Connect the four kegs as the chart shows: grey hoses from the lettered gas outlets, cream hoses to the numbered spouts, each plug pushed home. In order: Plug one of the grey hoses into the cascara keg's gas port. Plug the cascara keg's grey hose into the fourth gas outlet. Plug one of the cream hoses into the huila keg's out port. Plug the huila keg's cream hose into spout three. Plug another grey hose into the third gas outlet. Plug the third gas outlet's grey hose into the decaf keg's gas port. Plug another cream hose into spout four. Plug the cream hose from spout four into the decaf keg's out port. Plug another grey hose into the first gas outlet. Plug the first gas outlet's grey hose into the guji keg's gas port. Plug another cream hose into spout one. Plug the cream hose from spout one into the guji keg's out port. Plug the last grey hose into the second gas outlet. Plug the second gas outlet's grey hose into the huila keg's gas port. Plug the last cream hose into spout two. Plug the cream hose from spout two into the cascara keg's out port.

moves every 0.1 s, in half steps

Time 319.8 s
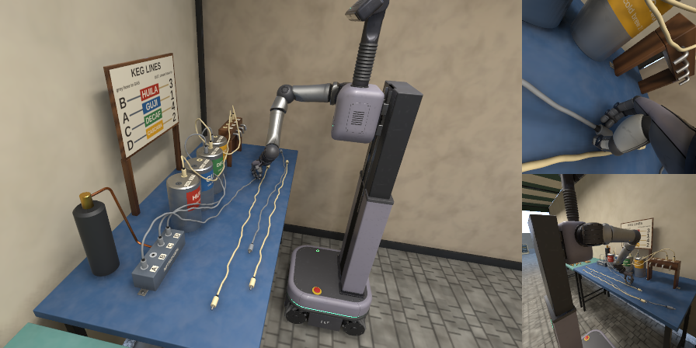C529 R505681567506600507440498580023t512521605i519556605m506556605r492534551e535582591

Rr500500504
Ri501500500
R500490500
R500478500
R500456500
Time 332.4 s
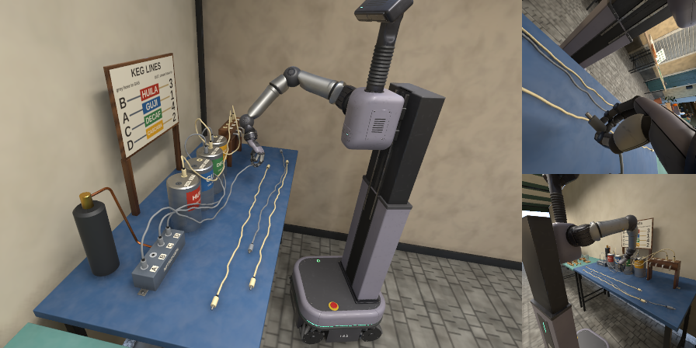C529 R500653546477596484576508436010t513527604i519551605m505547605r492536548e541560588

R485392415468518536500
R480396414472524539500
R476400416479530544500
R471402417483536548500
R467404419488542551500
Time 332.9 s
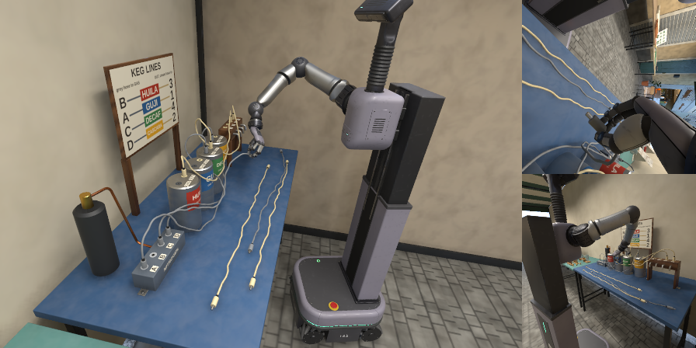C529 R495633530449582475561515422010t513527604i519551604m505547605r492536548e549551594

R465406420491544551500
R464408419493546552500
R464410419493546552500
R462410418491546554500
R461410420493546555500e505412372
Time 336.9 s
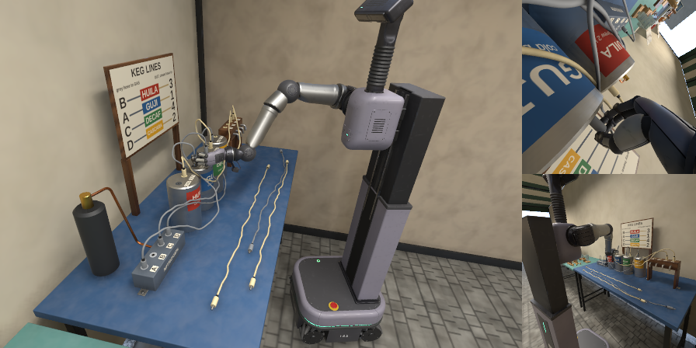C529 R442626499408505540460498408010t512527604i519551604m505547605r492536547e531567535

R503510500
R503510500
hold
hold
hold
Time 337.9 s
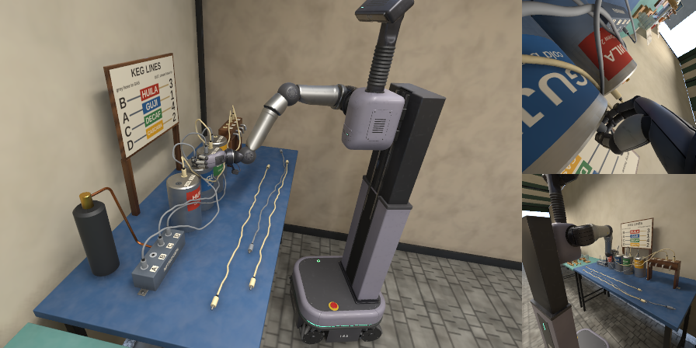C529 R442627499408504540460497408010t512527604i519551604m505547605r492536547e530569535

hold
R502514504494500501500t503515495i500493498m500492496r500500499
R502520507488500503500t503516494
R503526510482500504500t503517494m500491496
R502532507482500504500i499492498
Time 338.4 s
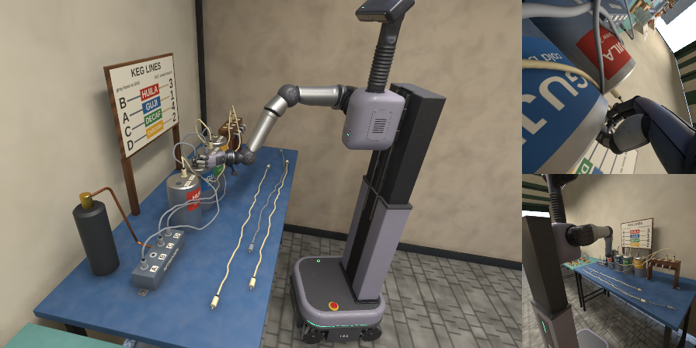C529 R442628499408503539460490409009t511528604i520551605m505548605r492536547e530571535

R502536507483502502500
R501538506487502500500
R501538506
R501540506496500495500
R501538508
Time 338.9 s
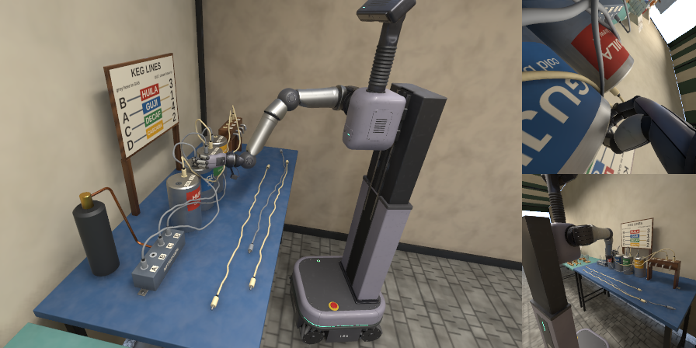C529 R442628499408502540461482410009t510530603i520552605m505550606r492536547e530575535

hold
R501536508500500493500
hold
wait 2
R501536508
R503536510
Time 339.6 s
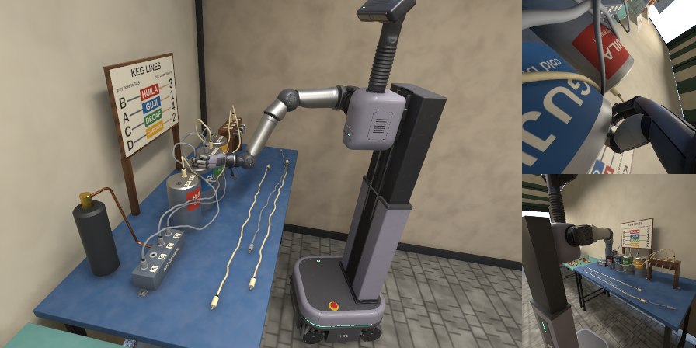C529 R442629500408501539461481410009t510531603i520553606m505551607r492536547e530576536

R500536510
R497536508
R494536505
R494536501
R498536499
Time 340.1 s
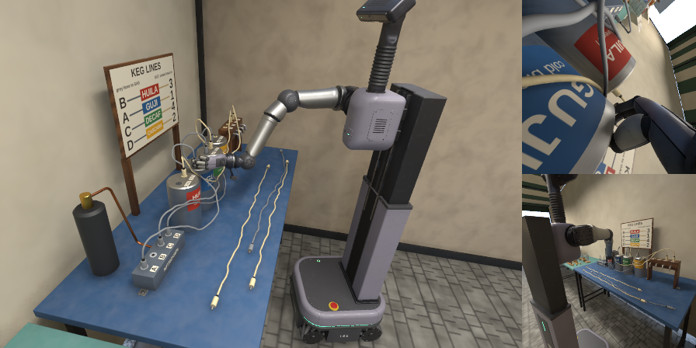C529 R442630500408502539461481410009t510531603i520553606m505552607r492536547e530576536

R501528498
R506528499
R509528502
R509528505
R511528509t505513495i498489496m500485493
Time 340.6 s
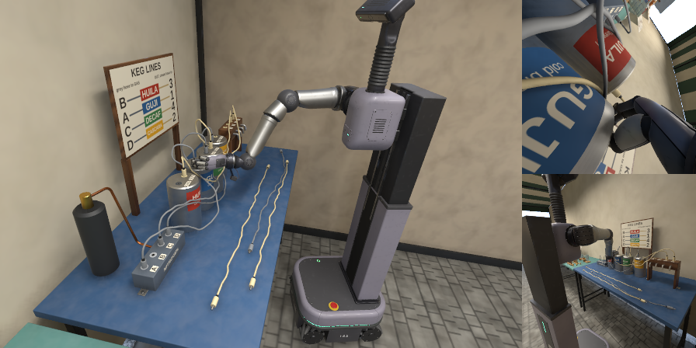C529 R442630499408502540461481410009t510532603i520553606m505552607r492536547e530576535

R507528510
R506528512
R503528510
R501528506
hold
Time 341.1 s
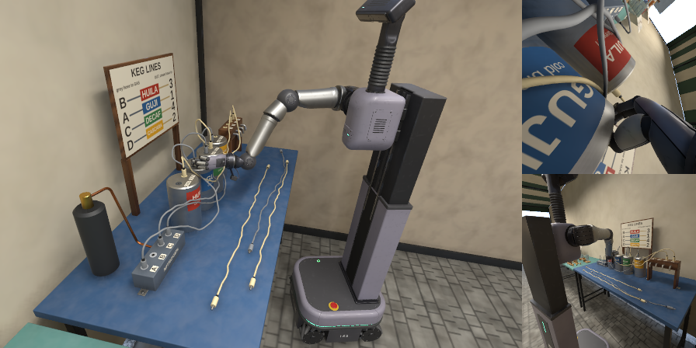C529 R442630500408502539461481410008t510532602i520554606m505553608r492536547e530576536

hold
hold
hold
R501512498511500489500
R502498494522500484500
R502492491526500482500
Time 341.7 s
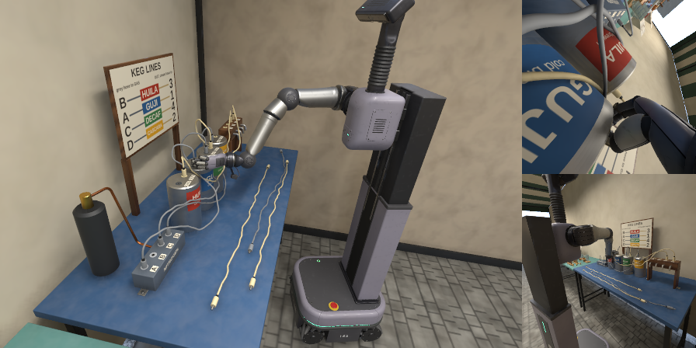C529 R442629499408503540460488409008t511531603i520553606m506551607r492536547e530574535

R502490494524500485500e500464503
Rt502509497i499493497m499491495r500499502e502476501
Rt500499500i499500499m499501498r500499504
R504494498t499492501i500505500m500508499r500497506
Rt499491501i500505500m500509499r500498506
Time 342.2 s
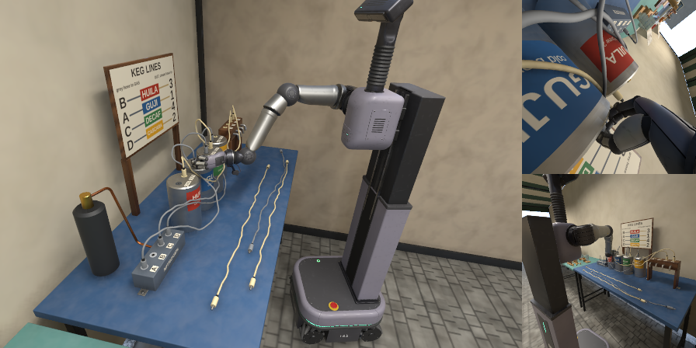C529 R442628499408505540460497408016t513525604i520555605m505554605r492534552e530570535

Rt499492501i500505500r500500505
Rt500497500i500502500m500503500r500501503
hold
Rm500499500
R511498496
R522498491
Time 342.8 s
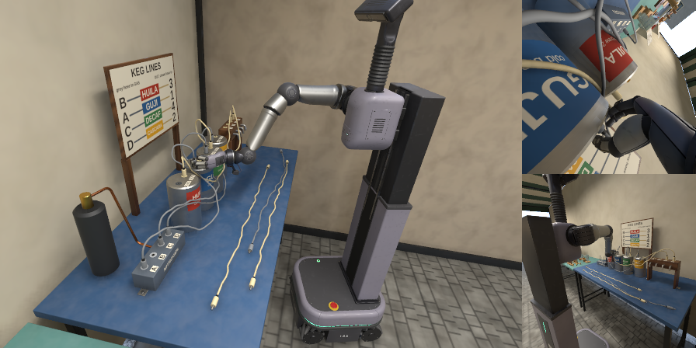C529 R443628498408505540460497408024t512521604i520558605m505558605r492534555e530569535

R541488483
R554476479
R569454472
R575438472e516426499
R569432472e517428501
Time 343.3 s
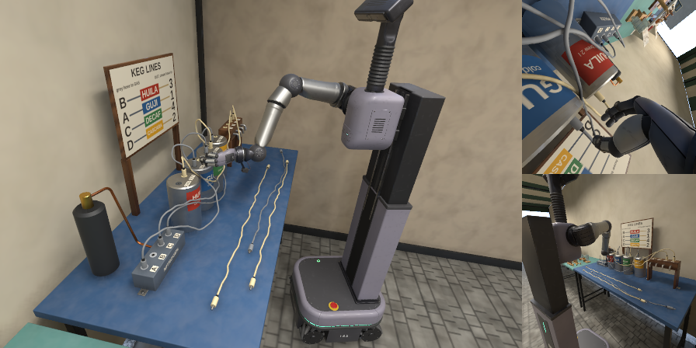C529 R453622494408505540460497408024t512521604i520558605m505557605r492534555e532561534

R558440477
R538460486
R522478491
hold
hold
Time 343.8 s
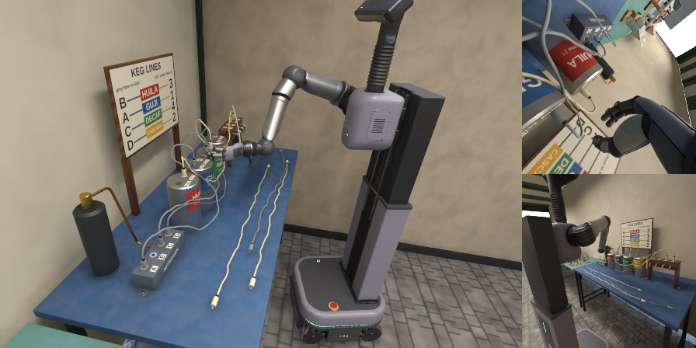C529 R459615491408505540460497408024t512521604i520558605m505557605r492534555e534553534

hold
R509498505504494495500t500503500i500497500m500498500
R517498513510486487500i500499500
R531496529518474476500t500502500i500498500
R546496543527464465500t500504500i500498500m500498500
R557494554533454457500t501510498i499494499m500495499r500500498
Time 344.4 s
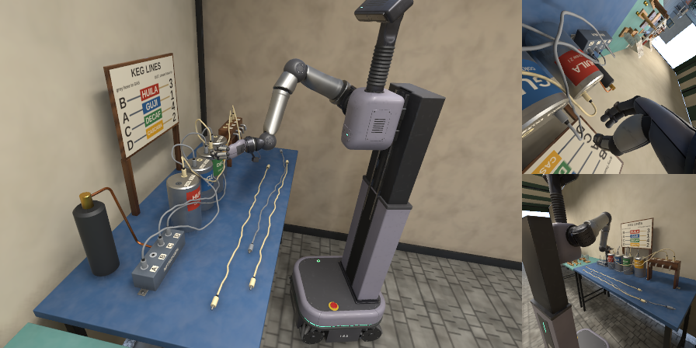C529 R463615494405512530470508405019t513524604i520556605m505555605r492534555e536546539

R565496560536450450500t500501500i500499500m500499500r500499500e539410600
R568496562539446446500t500497501m500501501e543422611
R570496564540446445500i500503501m500503501r500500501e544438620
R570496564540444445500
R568496562541444443500
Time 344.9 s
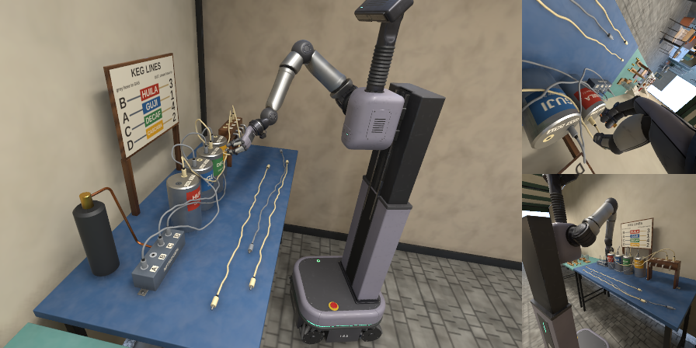C529 R475616504409540504511534407018t513524605i520555605m505555606r492534555e544531559

R566494561541444443500t500499500
R564494562543444444500
R564494562541444446500
R562494560540442445500
R562494558540442445500
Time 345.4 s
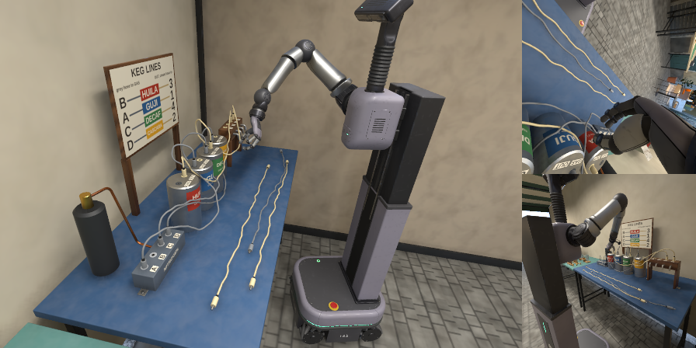C529 R489616515431572488557543430020t513524605i520555606m505555606r492534555e549533577

R560494556541444443500e488514499
R561494555541444443500e481510478
R563496553541444443500e477508465
R562496550540444445500
R561498549540444445500
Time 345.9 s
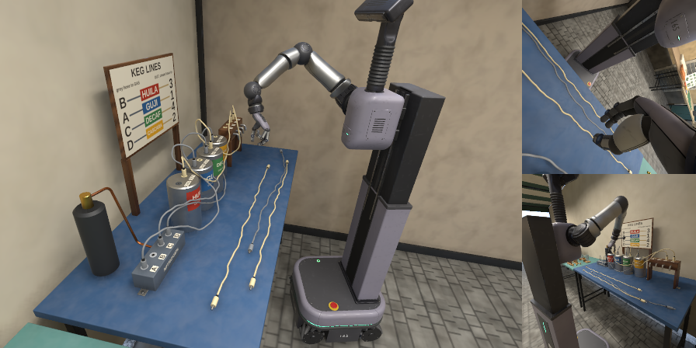C529 R502616526467594490590529468020t513524605i520555606m505555606r492534555e546535575

R559498548539446446500
R554500544537450448500
R546500535530458458500
R533500526523468467500
R521498516
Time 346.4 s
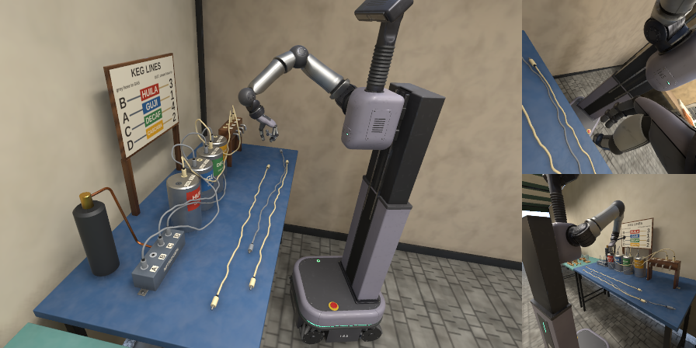C529 R513617534499600506600501502020t513524605i520555606m505555606r492534555e541538567

R512500507507490490500
hold
hold
R501498498
hold
B500499499
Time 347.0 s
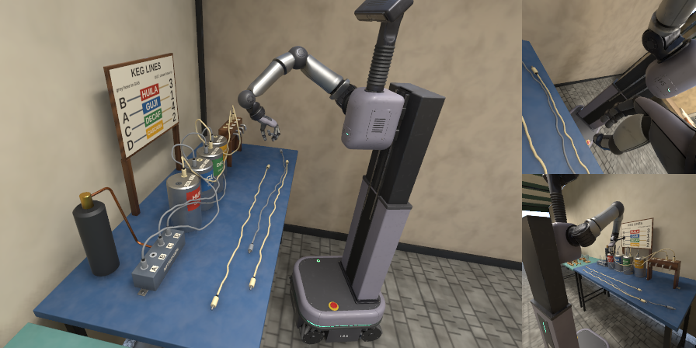C529 R514617535503600509600497507020t513524605i520555606m505555606r492534555e540539566

B502491490
B504478473
B507463455
B508452443
B508446437
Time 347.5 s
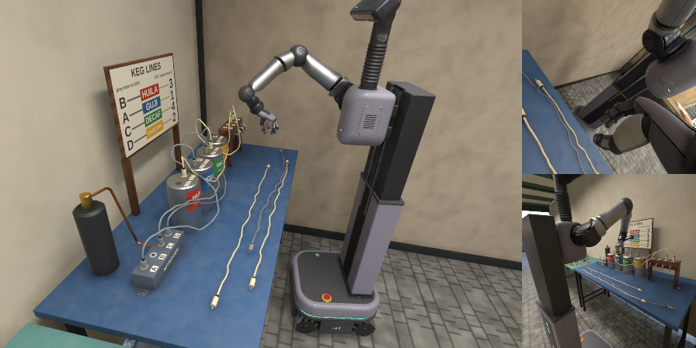C529 R515617560504600509600497495020t513524605i520555606m505555606r492534555e544539588

B508449440
B507458449
B505471465
B502487484
hold
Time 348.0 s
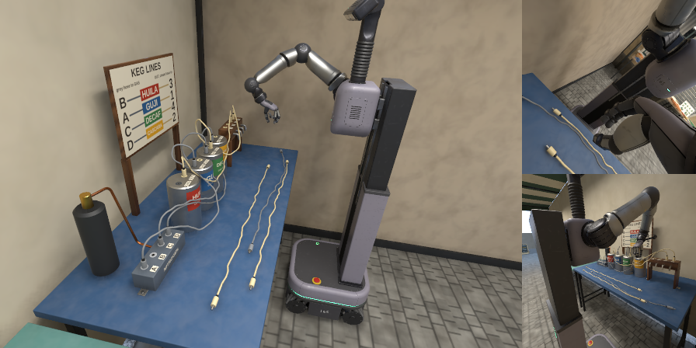C529 R520617595505600507598497480020t513524605i520555606m505555606r492534555e553538617

hold
hold
hold
hold
hold
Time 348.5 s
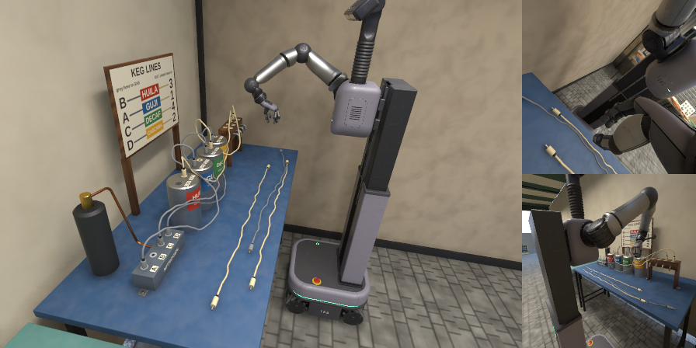C529 R520617594505600508598497480020t513524605i520555606m505555606r492534555e553539616

hold
R501512496
R501532498500502500500
R501564498
R501594498500504500500
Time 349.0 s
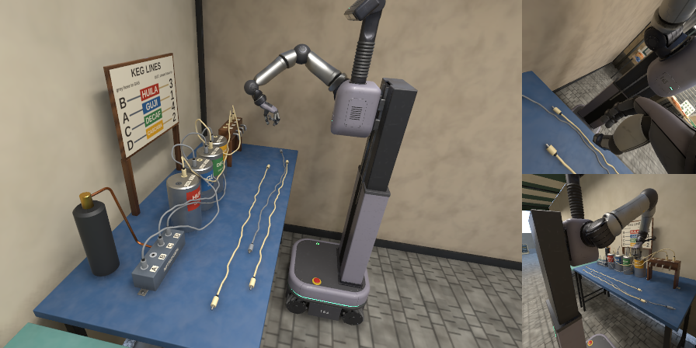C529 R520621594505600508598497480020t513524605i520555606m505555606r492534555e551540616

R501618496500504500500
R501634496500506500500
R501642496
R501644496502506501500
R502640494502506501500
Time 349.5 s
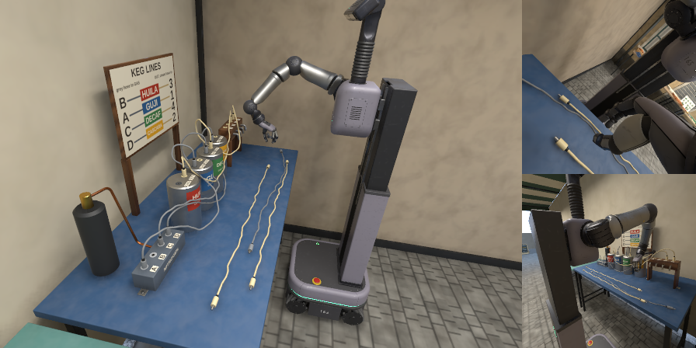C529 R519646593506600507597496476020t513524605i520555606m505555606r492534555e544555615

R502630494
R504606495499504502500
R502578497
R501546498
hold
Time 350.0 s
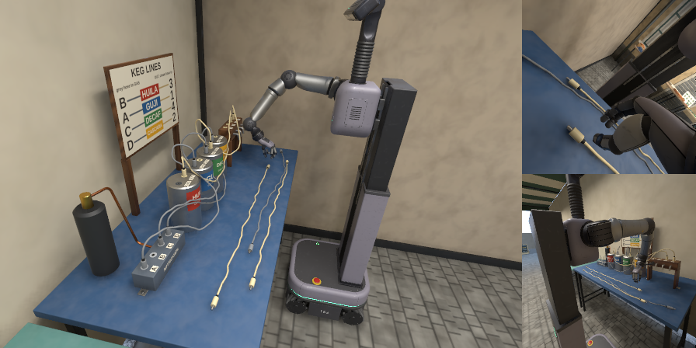C529 R520666593506600507596496474020t513524605i520555606m505555606r492534555e540570612

hold
hold
hold
R503510500
R503526500
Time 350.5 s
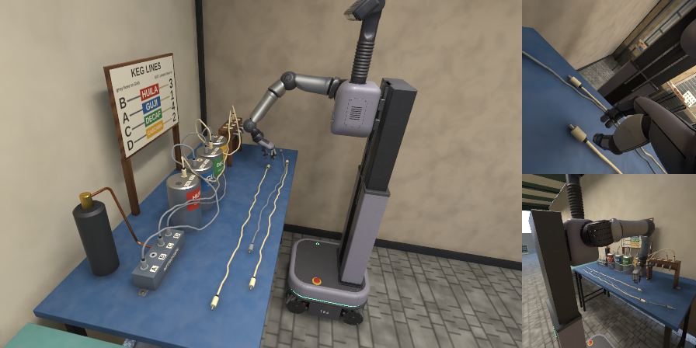C529 R520667593506600507596496474020t513524605i520555606m505555606r492534555e540571612

R503548500
R502564501
R502566501
R502558501
R503544500502500501500
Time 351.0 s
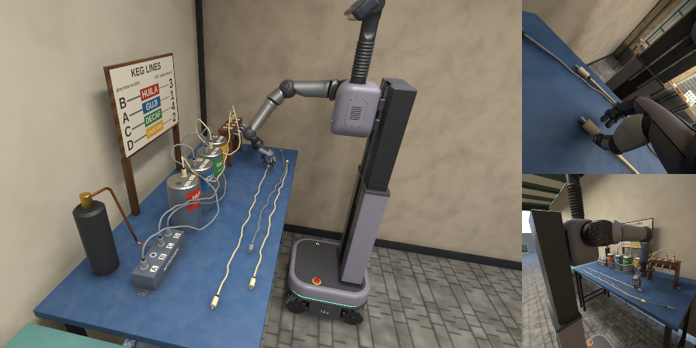C529 R520679593506600507596496474020t513524605i520555606m505555606r492534555e539580609

R501534498
R501524498
R501518498
hold
hold
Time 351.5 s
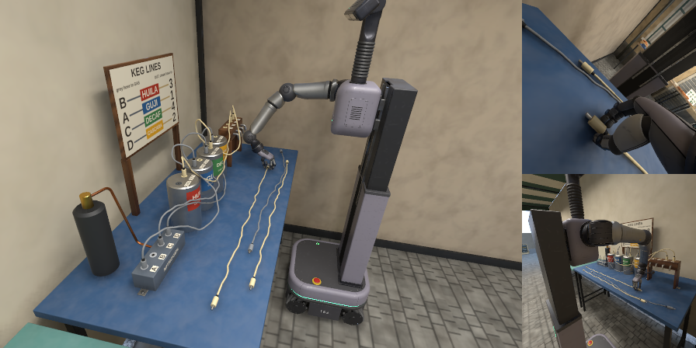C529 R520682594505600508596497474020t513524604i520555606m505555605r492534555e539584608

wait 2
R501502498
R501498498t500504500i500495500m500496500
R501496498t500505500i500494500m500495500
Ri500494500m500495500
Rt500501500m500495500
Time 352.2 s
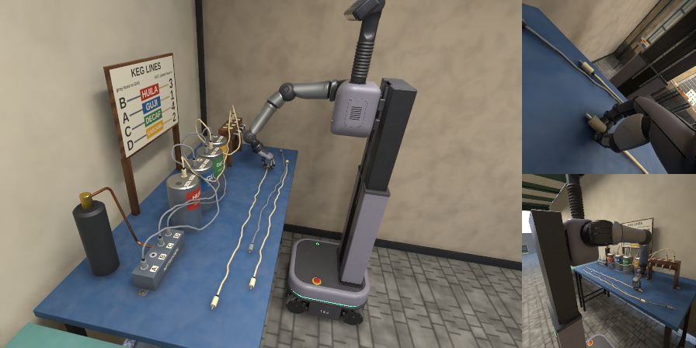C529 R520682594505600508596497474013t513526605i520551606m505551605r492534555e539583608

Ri500499499m500495500
Rm500495500
Rm500494500
Rt500507498i500496499m500498498
Rt501513496i499493498m499497497r500500498
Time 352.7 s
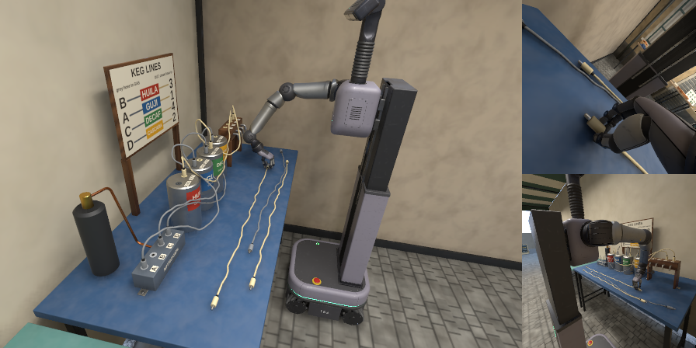C529 R520682593505600508596497474011t513525605i520550605m506547606r492534555e539583608

Rt501518494i499491497m499493495
Rt502518494i498491497r500500497
hold
Rr500500498
Rr500500498
Rr500500498
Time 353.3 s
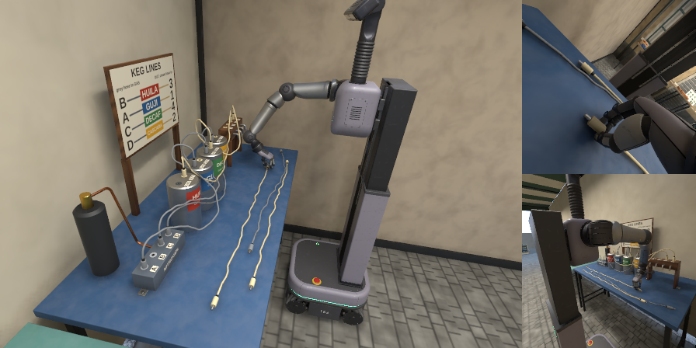C529 R520682594505600508596497474009t512527604i520550605m505547605r492534551e539583608

hold
Rr500500498
hold
R501494498
R501488498r500501498
R501472496499502502500
R500458493498506506500
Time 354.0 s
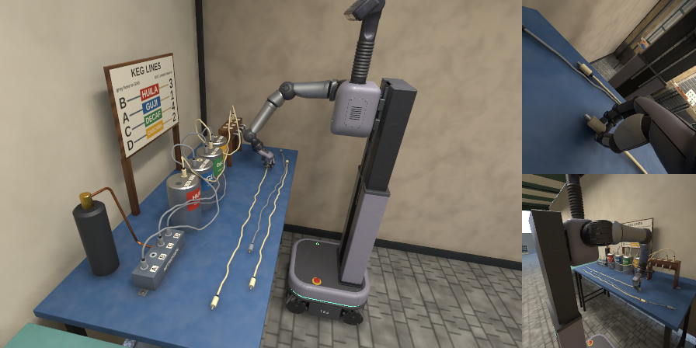C529 R520680593505600507596497473009t512527604i520550605m505547605r492535547e539582609

R499434484493512512500
R499416474489518521500r500501499
R499396462485526529500
R500384454482532537500
R499376449480536540500
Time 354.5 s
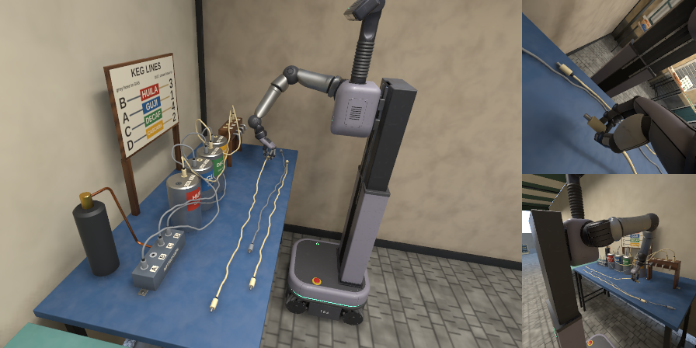C529 R518663588489599500591511459009t512527604i520550605m505547605r492536546e542564617

R499374446478536541500
R499378446478534541500
R501386450481532538500
R499408459484526531500
R500430470487520523500
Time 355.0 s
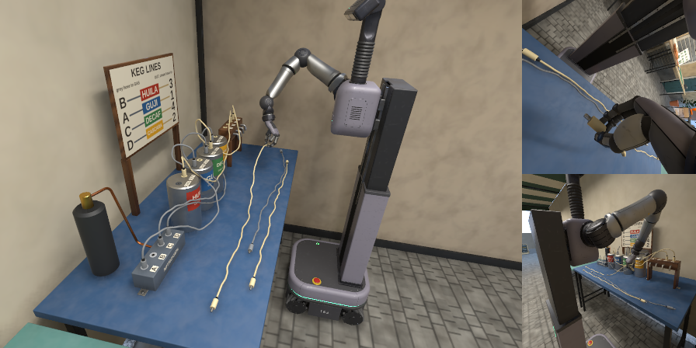C529 R517641578463593494575526439009t512527604i520550605m505547605r492536546e555545626

R500458480
hold
hold
hold
hold
hold
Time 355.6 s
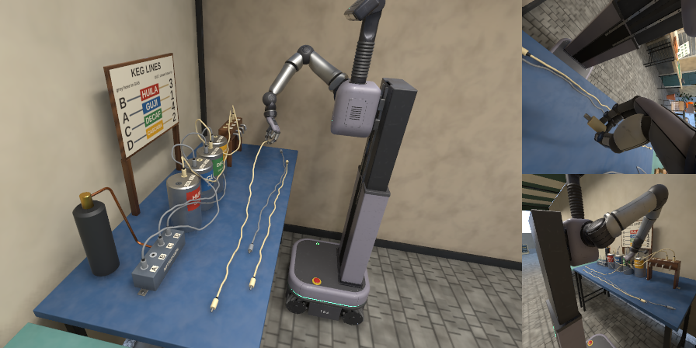C529 R517637577459591493572528436009t512527604i520550605m505547605r492536546e559541627

R495492504498506506500
R484482511494512511500
R470466522489524521500
R457452533484532531500
R447442540479540537500
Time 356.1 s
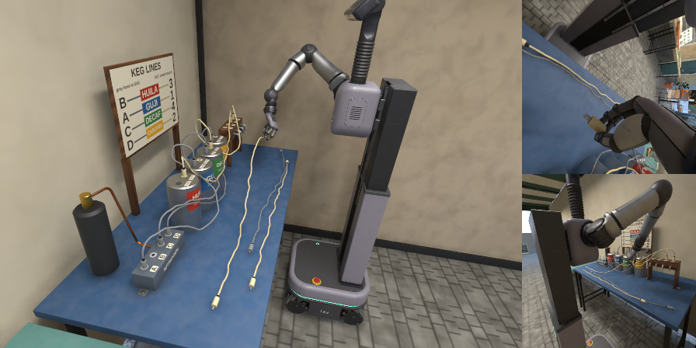C529 R512632580448585494560531426009t512527604i520550605m505547605r492536546e563540631

R440436545478546541500
R436432547476548545500
R433430547476550545500
R432430546476550545500
R432430546476550545500
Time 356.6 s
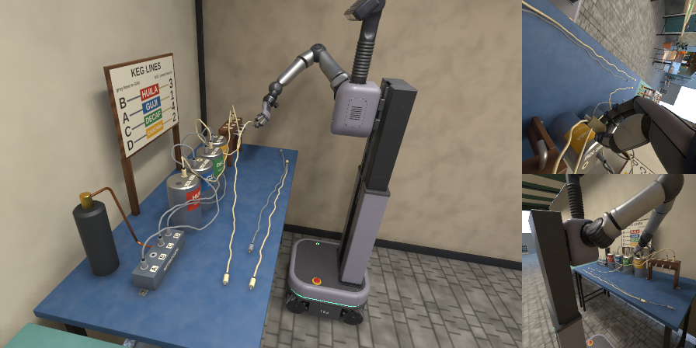C529 R498619590425566503523531408009t512527604i520549605m505547605r492536546e576540640

R430430545475550546500
R430432545475548546500
R426436544476548545500
R420440539477546543500
R407452532481542538500
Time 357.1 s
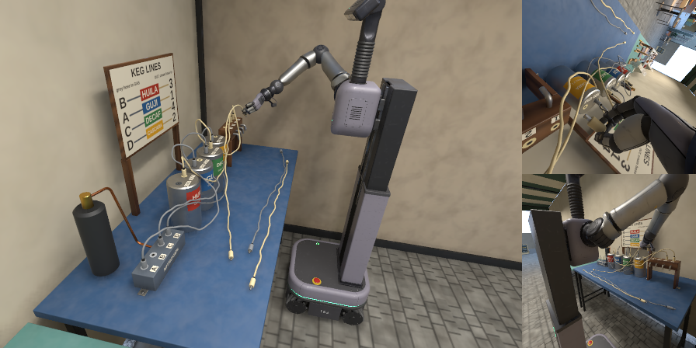C529 R484606600413544521485517403009t512527604i520549605m505547605r492536546e580541643

R396462526483538535500
R390472522484534531500
R391478517485530529500e433536479
R409484511487524523500e442536481
R431490508491518518500
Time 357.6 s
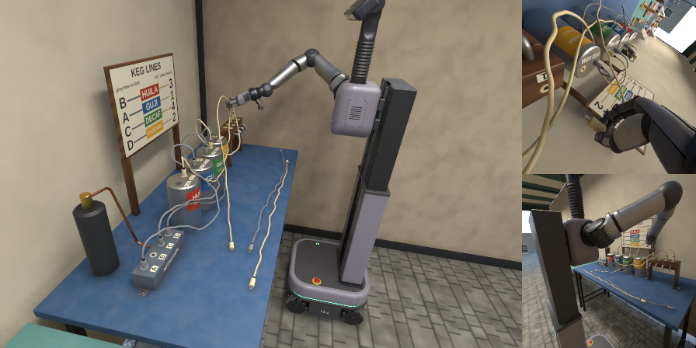C529 R464600605412530536463503407009t512527604i520549605m505547605r492536546e569546640

R460494502
R480496500
R494496498
hold
hold
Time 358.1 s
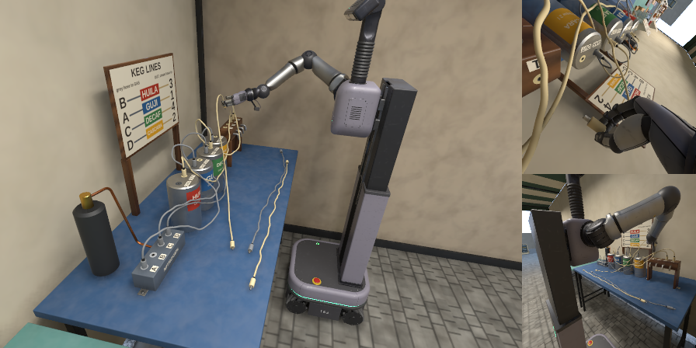C529 R460600606412527538460500408009t512527604i520549605m505547605r492536546e566548638

hold
hold
R501508496
R501520496
R499538494
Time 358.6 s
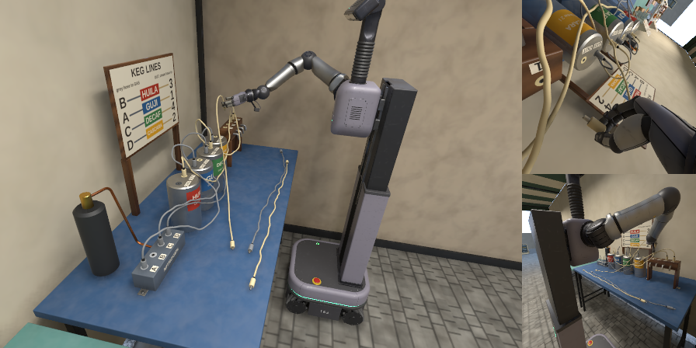C529 R460602606412527538460500408009t512527604i520549605m505547605r492536546e565549638

R498552493
R498554493
R498544493
R499528494
hold
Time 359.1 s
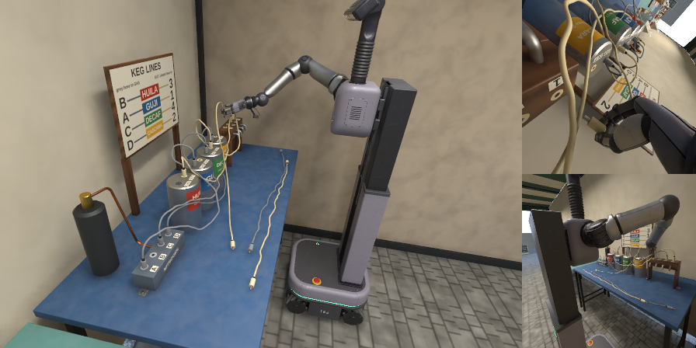C529 R459610605412527538460500408009t512527604i520549605m505547605r492536546e562554638

hold
hold
hold
hold
hold
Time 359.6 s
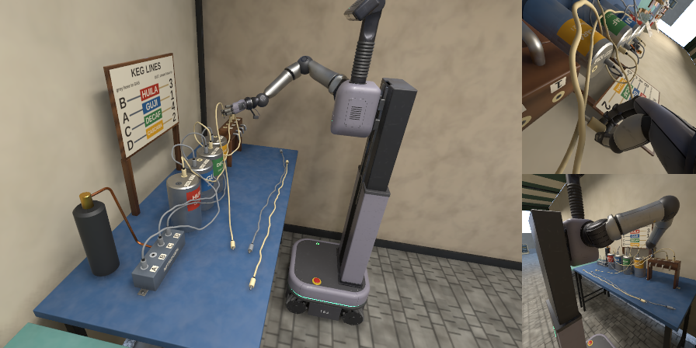C529 R459611605412527538460500408009t512527604i520549605m505547605r492536546e562555638

R506518499495502509500
R512538501491502521500
R518556503487504530500
R519560505486504532500
R514550501491502525500e497574510
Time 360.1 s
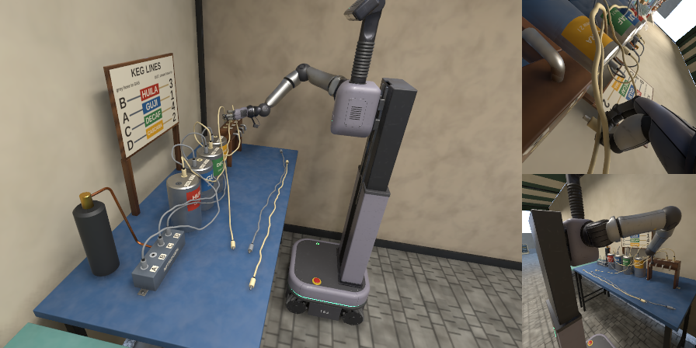C529 R461618606409517539459489409009t512527604i520549605m505547605r492536546e561564640

R510536500e496552505
R505524496e496528499
R504516498e495514496
R502516497e497510498
R501512498
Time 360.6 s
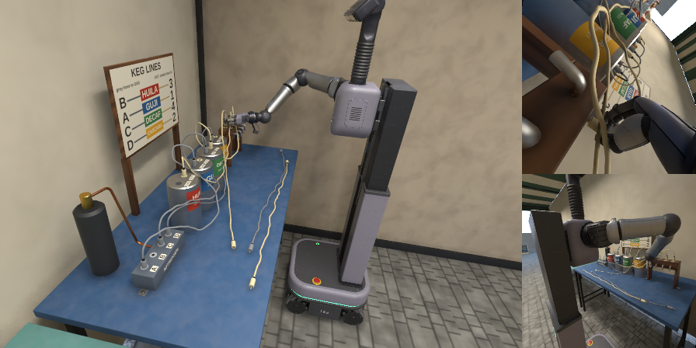C529 R462623606409513539460486410009t511527604i520549605m505547605r492536546e560571641

R500510497
R502510497
hold
R501506498
R500506500498500499500
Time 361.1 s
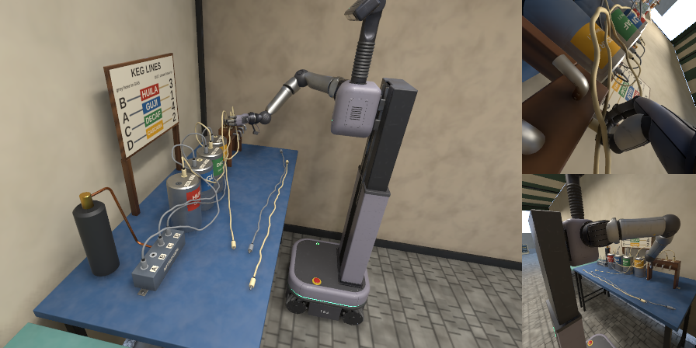C529 R462624606409512539460486410009t510527604i520549605m505547605r492536546e560572640

hold
hold
hold
R502514501t504518494i499491497
R502524504497500500500t504519494m499491496
R502532507i498490497
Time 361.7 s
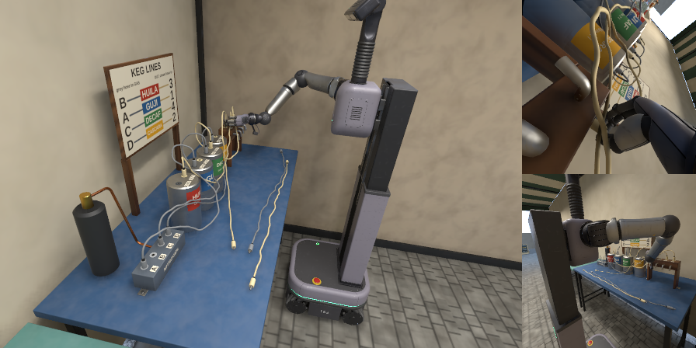C529 R462625606408512538460484410009t510527604i520549605m505548605r492536546e560572640

R502536507
R501534506498502499500
R501536506
R500536507498502496500
R501536508
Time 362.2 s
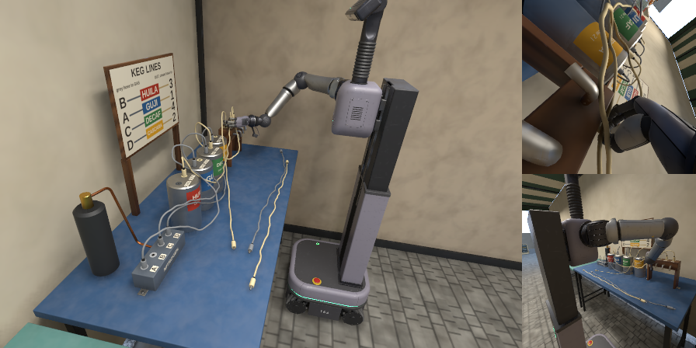C529 R462627606408511539460482410008t507529604i519551606m503550606r492536546e559575640

hold
hold
R504526508
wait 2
R502512501502500494500t507517494i499487495m501487494
R500498493503500492500
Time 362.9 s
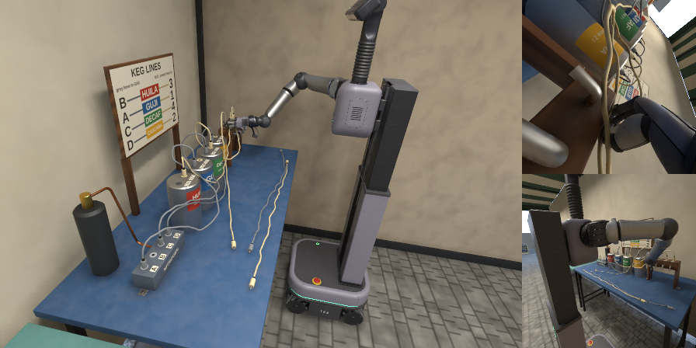C529 R462627607408511539460482410008t508530604i520551606m504550607r492536546e559575640

R500492493505500494500
R500490493505500494500
R502490494t505512496i498493497m500493496r500500502
Rt504501499i499501499m501502498r500499505
Rt503493500i500507499m501508499r500498506
